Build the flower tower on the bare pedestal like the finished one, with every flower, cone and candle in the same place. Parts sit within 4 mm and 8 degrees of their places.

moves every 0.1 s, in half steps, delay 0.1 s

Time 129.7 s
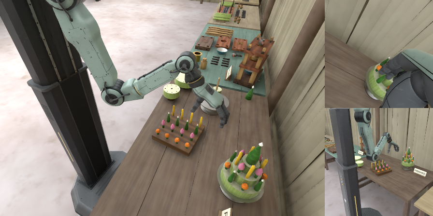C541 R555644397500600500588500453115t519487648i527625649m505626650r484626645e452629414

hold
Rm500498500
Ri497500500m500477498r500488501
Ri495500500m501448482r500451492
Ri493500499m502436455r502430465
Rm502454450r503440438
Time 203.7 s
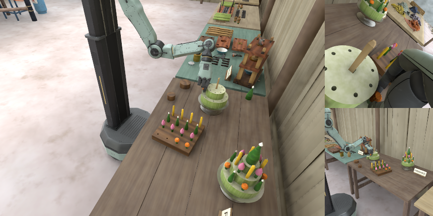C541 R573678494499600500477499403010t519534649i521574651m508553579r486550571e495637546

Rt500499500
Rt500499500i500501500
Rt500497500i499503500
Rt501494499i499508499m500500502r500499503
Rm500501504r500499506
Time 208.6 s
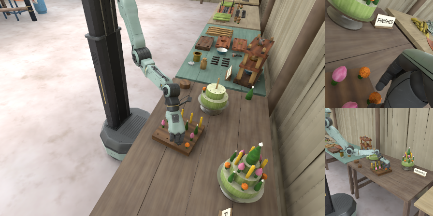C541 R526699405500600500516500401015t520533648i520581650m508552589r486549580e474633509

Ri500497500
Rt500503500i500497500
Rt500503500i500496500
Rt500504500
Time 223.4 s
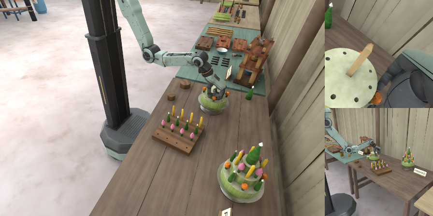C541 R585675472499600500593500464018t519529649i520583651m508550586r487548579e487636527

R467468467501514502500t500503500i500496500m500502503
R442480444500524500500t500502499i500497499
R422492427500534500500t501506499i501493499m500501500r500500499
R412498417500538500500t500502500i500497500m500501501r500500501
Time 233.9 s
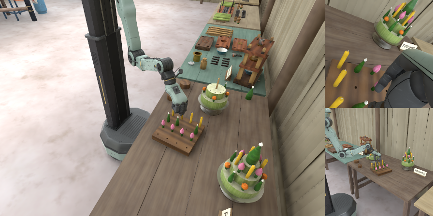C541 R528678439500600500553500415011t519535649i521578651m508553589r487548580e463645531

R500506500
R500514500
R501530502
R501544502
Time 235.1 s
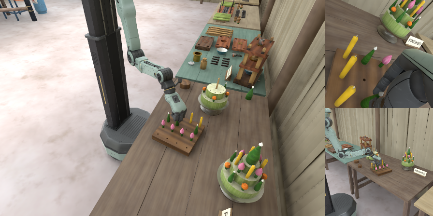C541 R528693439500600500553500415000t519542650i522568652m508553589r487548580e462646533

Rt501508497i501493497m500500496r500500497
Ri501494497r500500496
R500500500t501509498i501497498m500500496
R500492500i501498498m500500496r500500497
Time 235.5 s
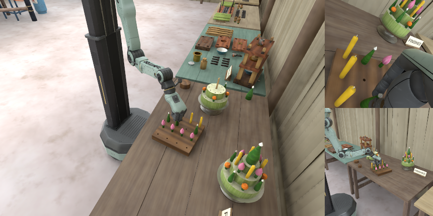C541 R528693439500600500553500415000t519540649i522564651m508553585r487548576e462646533

R500480500m500500496r500500497
R501452502500498500500t500509497m500500496r500500497
R506424508500494500500i500494498m500500496r500501497
R518402521500486500500
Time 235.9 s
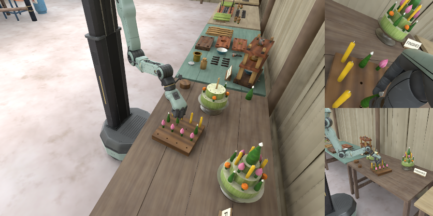C541 R529685439500600500554500416000t520544649i522568651m508553581r487548573e462646533

R529392538501478502500t501505499m500500498r500501498
R544396555501468502500
R554406567501458502500r500501498
R561424579501450502500
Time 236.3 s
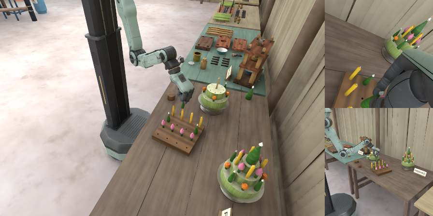C541 R538660450500600499572500431000t519543649i522567651m508553578r487550570e467643529

R569440588503446500500
R574464594503442500500
R577484597502440499500
R578496599502440499500
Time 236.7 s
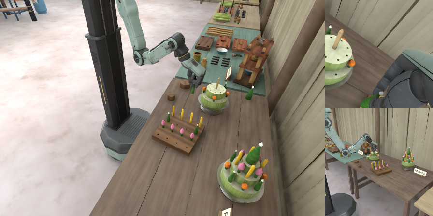C541 R552652468499600499593500462000t520543649i522567651m508553578r487550569e473642527

R578498599503440500500
R578500599503440500500
R577502597502440499500
R572510591502444499500
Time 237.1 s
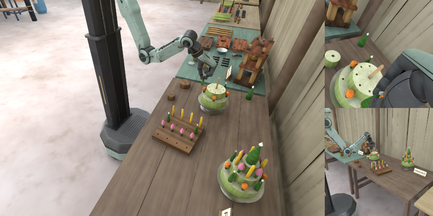C541 R570651489499600499600501507000t520543649i522567651m508553578r487550569e481639528

R564520582502450499500
R545540559502464499500
R528556536503478497500
R513550518503488497500
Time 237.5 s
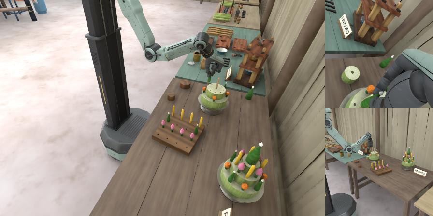C541 R583660505500600499592501540000t520543649i522567651m508553578r487550569e490636530

R502532506502496499500
R498514501
R500504500
hold
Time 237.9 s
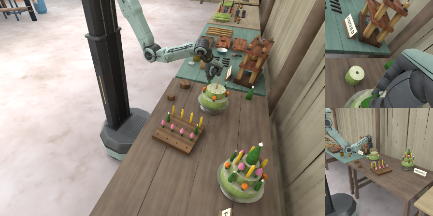C541 R583664505500600500591500541000t520543649i522567651m508553578r487550569e489636531

hold
R499500498503500497500
R500502497505500496500
R500504497503500495500
R500504497503500495500
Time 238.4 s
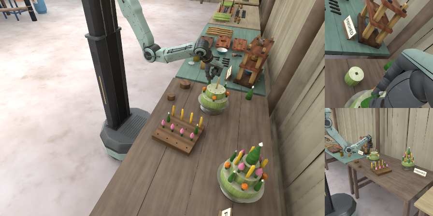C541 R583664505502600502591497541000t520543649i522567651m508553578r487550569e488637531

R500508497
R500514500502500499500
R500518500
R500520500
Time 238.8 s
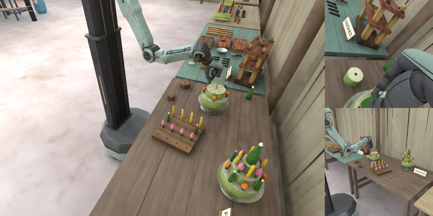C541 R583666505504600503591495541000t520543649i522567651m508553578r487550569e487637531

R500520500
R498518501t501505498i501495498
R498516501t500502500i500498500
R500512500t500499500i500501500
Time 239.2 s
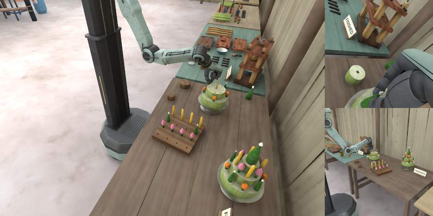C541 R583670505504600503591495541000t520543649i522567651m508553578r487550569e486638531

hold
Rt500499500i500501500
Rt500499500i500501500
Rt500497500i499503500
Rt500493500i499508499m500500502r500499503
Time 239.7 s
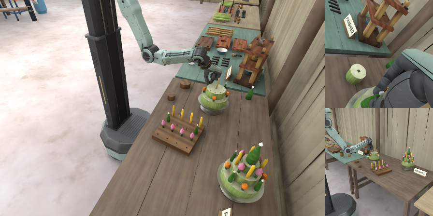C541 R583672505504600503591495541001t519541649i522569651m508553578r487550569e486638531

Rt500492500i499509499m500498505r500499506
Rt500496500i499506500m500497506r500499507
Rm500498505r500499506
Rm500500503r500499504
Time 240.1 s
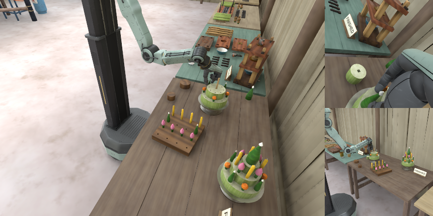C541 R583672505504600503591495541011t519534649i520578650m508551584r487549576e486638531

R500492500t500501500m500500503r500500503
R500478500r500500502
R499450493500504500500m499501502
R495426481500510500500
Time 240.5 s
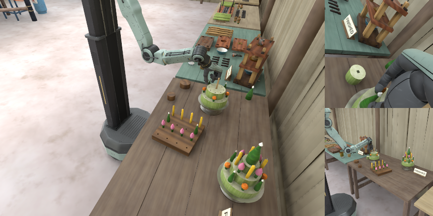C541 R583668505505600503591495541010t519535649i520578651m508550587r487549580e487637531

R485416455500522500500m500501502
R475420427500536503500m500501502
R467442405500548503500
R462470390500556503500
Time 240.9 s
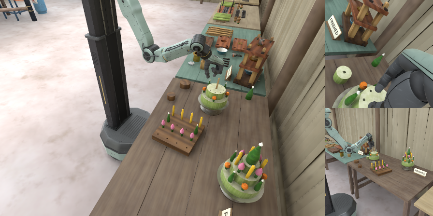C541 R579651492505600502598495520011t519535649i520578651m508552589r487548580e487636525

R462488383500558503500
R462498383500558503500
R462506383498560504500
R462516383498560504500
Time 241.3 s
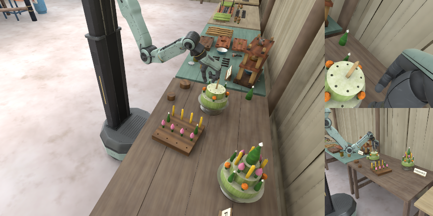C541 R570648467503600501597497476011t519535649i520578651m508552589r487548580e484635520

R464538389498556501500
R466560395497554503500
R467578402498550504500
R471586410498546501500
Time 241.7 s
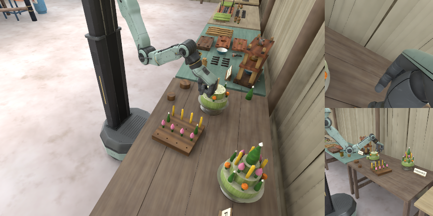C541 R561658443501600501578499438011t519535649i520578651m508552589r487548580e481634516

R472588417498542501500
R475582427497538503500
R483558452496526501500
R492530475497514500500
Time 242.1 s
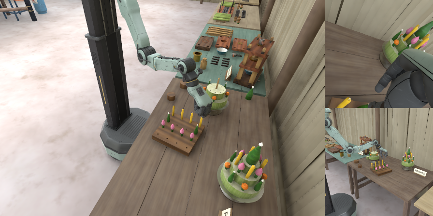C541 R555675425500600501556501417011t519535649i520578651m508552590r487548580e481633513

R496514493
hold
hold
R500500500
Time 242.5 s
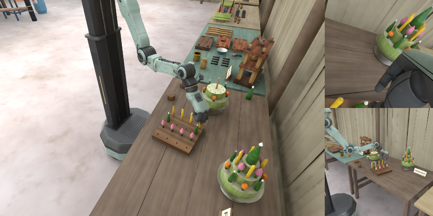C541 R554678424500600500553500415011t519535649i520578651m508552590r487548580e481633513

R500502500
R500506500
R500514500
R500532500
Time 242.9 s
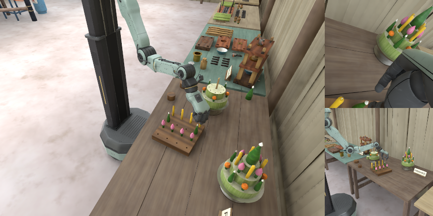C541 R554679423500600500553500415011t519535649i520578651m508552590r487548580e481633513

R500548500
R500554500
R500550500t500503500i500496500
R500534500t500506500i501493500
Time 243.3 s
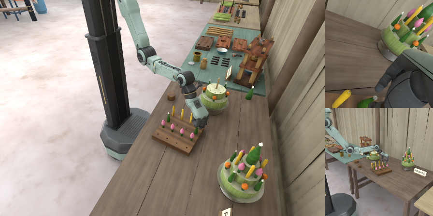C541 R554689423500600500553500415011t519535649i520578651m508552590r487548580e481633514

R500518500i501492500
R500508500t500506500i501492500
Rt500505500i501493500
Rt500501500i501493500
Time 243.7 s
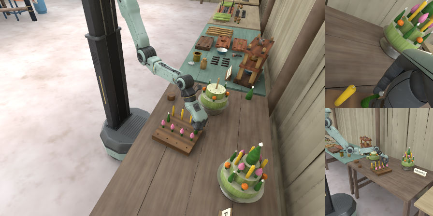C541 R554693423500600500553500415000t519541649i521569651m508552590r487548580e481633514

Rt501504498i501494497m500500499r500500499
Rt501507497i501492496m500500496r500500496
Rt501509497i501494497
R500498500t500510498i501492498m500500496r500500496
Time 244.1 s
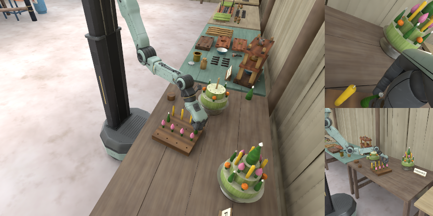C541 R554693423500600500553500415000t520541649i522567650m508552587r487548577e481633514

R500490500t500508498m500500496r500500497
R501478502m500500496r500500497
R502450506m500500496r500500497
R503420513m500500496r500501497
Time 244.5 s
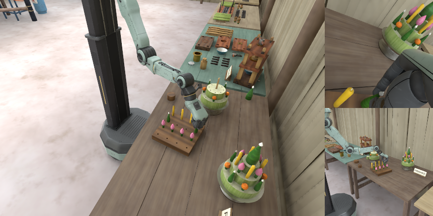C541 R554687424500600500553500415000t519543649i522567651m508552582r487549573e480633514

R510400531500502500500
R518392555501504502500t501508498m500501498r500501498
R526402577501506502500
R532420596501506502500m500501499r500501499
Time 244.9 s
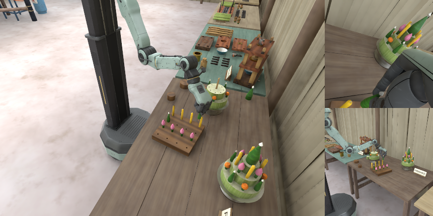C541 R558665435501600499550499414000t519543649i522567651m508553578r487550570e483635518

R536446611501506502500
R538468617501508502500
R539486621501508502500
R540500618503508500500
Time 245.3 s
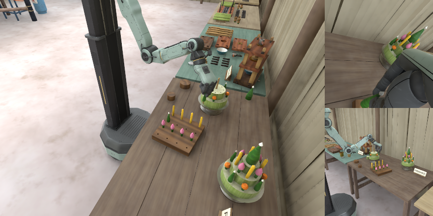C541 R566657457500600499546499411000t519543649i522567651m508554578r487550570e485637527

R536518608503506500500
R529532590501506502500
R518534558
R509530529
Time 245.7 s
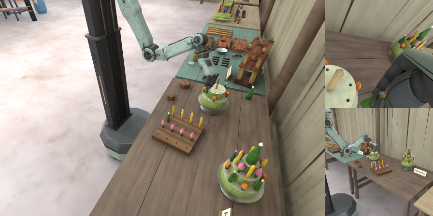C541 R574662479500600499542499409000t519543649i522567651m508554578r487550570e486640539

R505516509
R501506502503500500500
hold
hold
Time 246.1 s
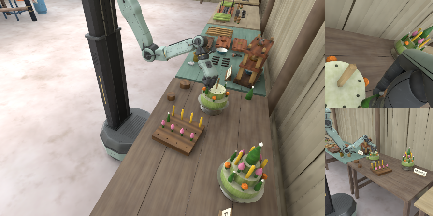C541 R574664480500600500541500409000t519543649i522567651m508554578r487550570e486640539

R501502504495500497500
R500504506490500495500
R498510504
R500514500
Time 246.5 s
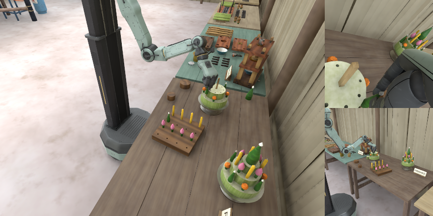C541 R574665481502600496541496409000t519543649i522567651m508554578r487550570e483641541

R500518497
R500520497
R500520500
R498518501t501505499i501494498
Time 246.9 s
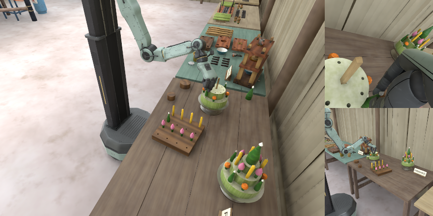C541 R574669481502600496541496409000t519543649i522567651m508554578r487550570e483642541

R498514501t500502500i500498500
R500512500t500499500i500501500
hold
Ri500501499
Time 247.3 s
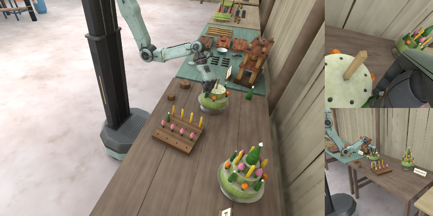C541 R574672481502600496541496409000t519541649i522568651m508554578r487550570e482642542

Rt500499500
Rt500497500i499503500
Rt500493500i499509500m500500502r500499503
Rt501492500i499510500r500499506
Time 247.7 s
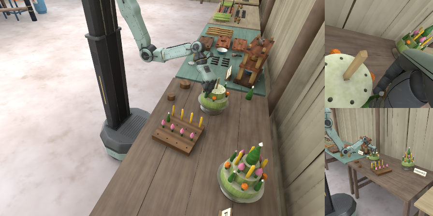C541 R574672481502600496541496409005t519538649i521571651m508554578r487550570e482642542

Rt500495500i499507500m500497506r500499507
Rt500499500i499502500m500499505r500499506
R499498498t500502500r500499504
R492488496m500500503
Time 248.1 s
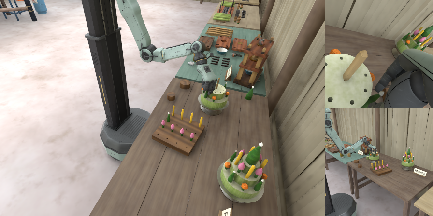C541 R574672481502600496541496409012t519533649i520578651m508552584r487549578e482642542

R481480490m500500503
R456482472500498500500r500500501
R429490456501494502500m500500503
R408496444501494502500t500499500m500500503
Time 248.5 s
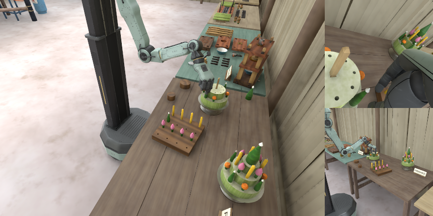C541 R567669477502600496543496410011t520535649i520578651m508552587r487548579e479643541

R396498436501494502500m500501502
R391500433504492502500m500501501
R391502433504492502500
R394502433501494502500
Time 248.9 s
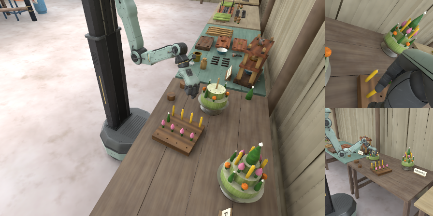C541 R543669463501600499548498412012t519534649i520578651m508552589r487548580e467646540

R396506436500494503500
R404526442500494503500
R421544449501496502500
R446544467501498502500
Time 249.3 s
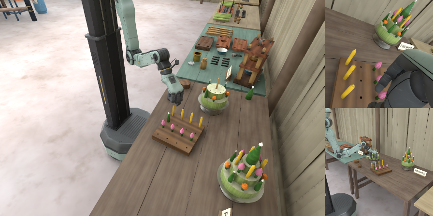C541 R521672450501600500552499415012t519534649i520578651m508552589r487548580e458648540

R474530485
R492516494
hold
hold
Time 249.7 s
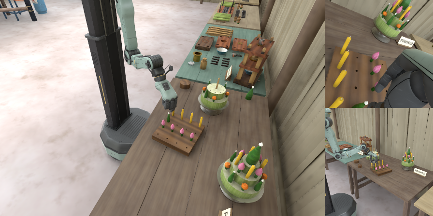C541 R515678446500600500553500415012t519534649i520578651m508552589r487548580e455648540

hold
hold
R500506500
R501514502
R501530502
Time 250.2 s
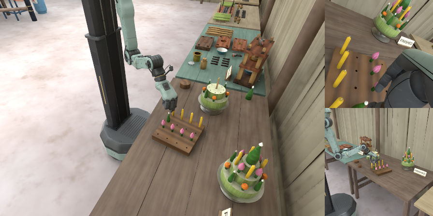C541 R515679446500600500553500415012t519534649i520578651m508552589r487548580e455648540

R500546500
R500552500
R500550500t500503500i501496500
R500534500t500506500i501493500
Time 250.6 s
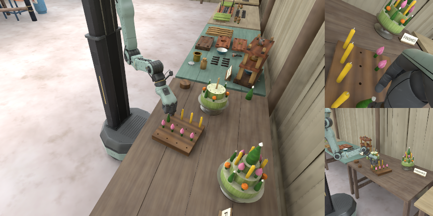C541 R516688446500600500553500415012t519534649i520578651m508552589r487548580e454649542

R500518500i501493500
Rt500506500i501493500
R500502500t500505500i501493500
Rt500505500i501493500
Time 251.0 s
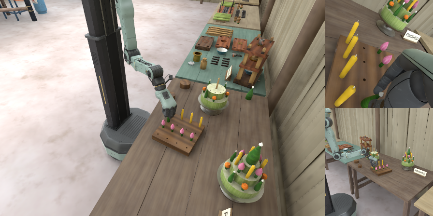C541 R516693446500600500553500415001t520541649i522569651m508552589r487548580e454649543

Rt500503499i500496499
Rt501507497i501493497m500500497r500500497
Rt501508497m500500496r500500496
R500498500t500510497i501491497
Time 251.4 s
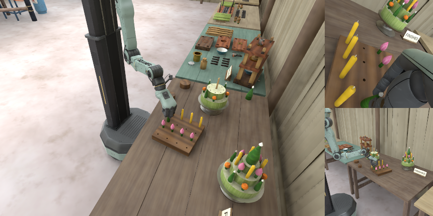C541 R516693446500600500553500415000t520542649i522567651m508553588r487548578e454649543

R500492500t500509498m500500496r500500496
R500478500t500508498m500500496
R503448500500498500500m500500496r500500497
R511418504501494502500m500500496r500501497
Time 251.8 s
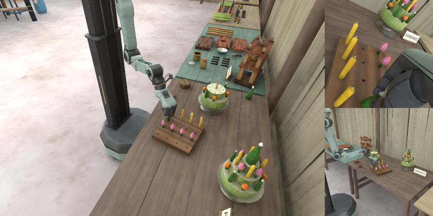C541 R516691446500600500553500415000t520543649i522567651m508553583r487548574e454649543

R530398511501484502500
R552388519500474500500m500501497r500501498
R573394525500464500500r500501498
R590406529501456502500
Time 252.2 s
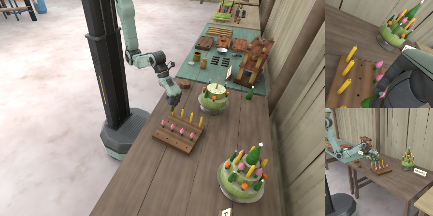C541 R522670448500600499562499422000t520543649i522567651m508553579r487549571e458647537

R604426533501450502500
R615446537503444500500
R620470540502440499500
R621488542502438499500
